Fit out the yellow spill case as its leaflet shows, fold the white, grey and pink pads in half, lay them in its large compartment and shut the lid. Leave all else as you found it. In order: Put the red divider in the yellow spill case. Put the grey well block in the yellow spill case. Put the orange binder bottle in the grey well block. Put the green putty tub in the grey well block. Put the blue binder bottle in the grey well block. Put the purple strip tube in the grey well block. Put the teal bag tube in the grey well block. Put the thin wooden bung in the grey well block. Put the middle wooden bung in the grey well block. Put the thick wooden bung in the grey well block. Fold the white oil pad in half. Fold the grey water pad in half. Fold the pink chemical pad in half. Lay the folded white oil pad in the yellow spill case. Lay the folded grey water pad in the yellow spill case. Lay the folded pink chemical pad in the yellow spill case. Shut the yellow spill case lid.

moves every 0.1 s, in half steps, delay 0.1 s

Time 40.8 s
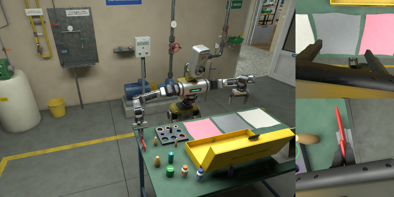C530 R486751527511590459403500474006e477718620 L677704570500600500400500495110e720675622

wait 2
R500480500
R500458500
R502434499e497484481
R506420499e497480474
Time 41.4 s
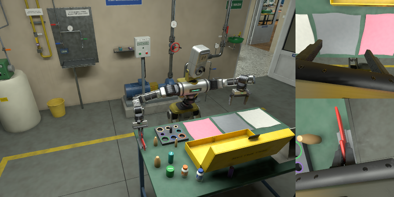C530 R486747527511590459403500474006e477717619 L677704570500600500400500495110e720675622

R519418494e497474470
R536428491
R554440486
R567452484
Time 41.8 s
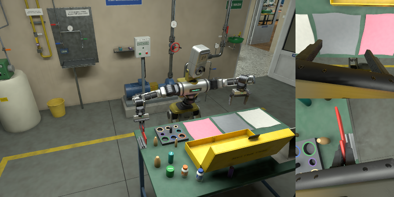C530 R491730526511590459403500474006e476712613 L677704570500600500400500495110e720674622

R575470484
R582484483
R586494482
R587498484
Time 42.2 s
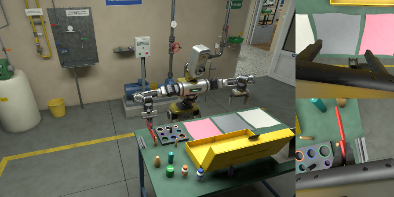C530 R506723523511591459403500474006e476703607 L677704570500600500400500495110e720674622

R587500484
R587498484
R589498483
R589498483
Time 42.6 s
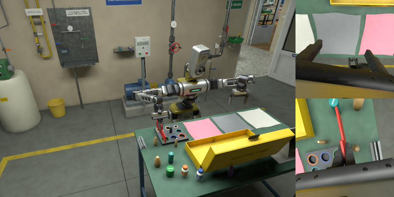C530 R525723519511591459403500474006e478693598 L677704570500600500400500495110e720674622

R586500482
R586500482
R587498484e544450446
R589498483e548452446
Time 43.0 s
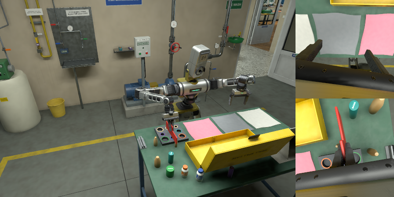C530 R544723516511591459403500474006e485683587 L677704570500600500400500495110e720674622

R586498482e554454448
R587500484
R587500484
R589498483
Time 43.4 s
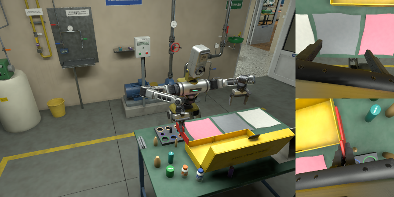C530 R563723513511591459403500474006e497673575 L677704570500600500400500495110e720674622

R586498482
R586498482
R587500484e576478463
R589500483
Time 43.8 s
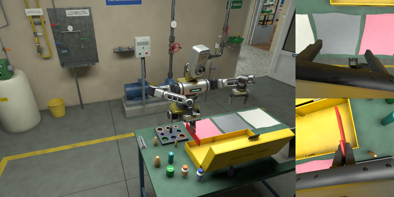C530 R581723509511591459403500474006e512668565 L677704570500600500400500495110e720674622

R589498483
R587498484
R586498482
R586500482
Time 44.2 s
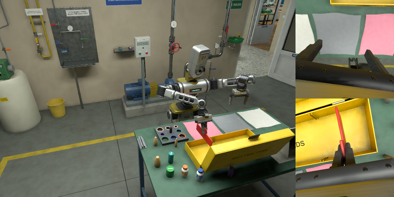C530 R600723506511591459403500474006e530665559 L678704570500600500400500495110e720674622

R584506483
R584512483
R582524483
R574534482
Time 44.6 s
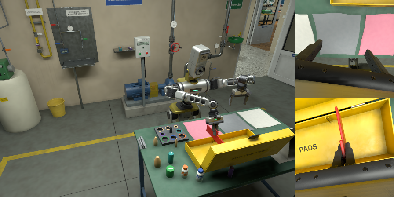C530 R619724502511591459403500474006e548668555 L677704570500600500400500495110e720674622

R558530484
R540522490
R519510494
hold
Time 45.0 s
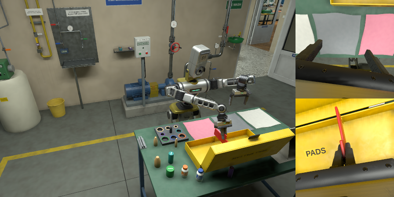C530 R632730500511591459403500474006e562673554 L678704570500600500400500495110e720674622

hold
hold
hold
R500500500
R500504500
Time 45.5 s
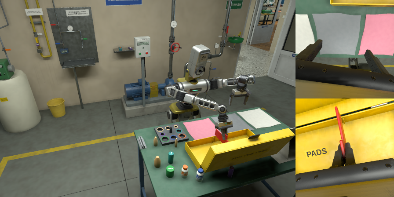C530 R633731499511590459403500474006e562674554 L677704570500600500400500495110e720674622

R499508498
R499510498
R499510498
R500510500
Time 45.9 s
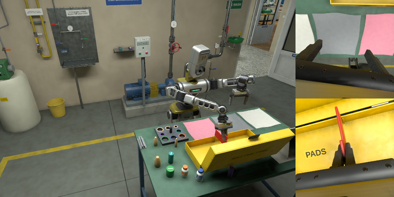C530 R632733499511590459403500474006e562674554 L678704570500600500400500495110e720674622

R500512500
R500512500
R500512500
R500512500e503500501
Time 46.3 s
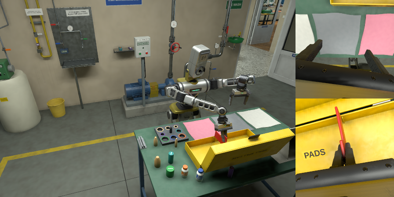C530 R632735499511590459403500474006e563675554 L678704570500600500400500495110e720674622

R500512500e503500501
R500510500e500502500
R500510500e499506498
R500510500e499506498
